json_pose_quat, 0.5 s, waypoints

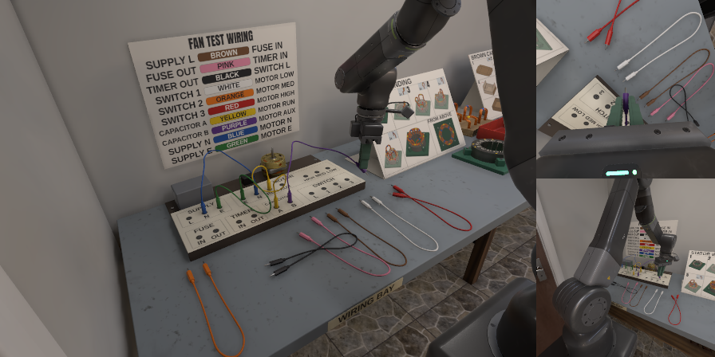R 562 -116 947, -2 10 -99, -82 57 7, 10. Base. Camera 29 431 1335, 78 -38 -49, -48 -88 -9
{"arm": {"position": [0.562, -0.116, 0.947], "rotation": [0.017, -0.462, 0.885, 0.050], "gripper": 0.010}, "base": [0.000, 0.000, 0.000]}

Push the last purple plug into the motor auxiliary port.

{"arm": {"position": [0.678, -0.014, 0.958], "rotation": [0.266, -0.458, 0.830, 0.174], "gripper": 0.000}}
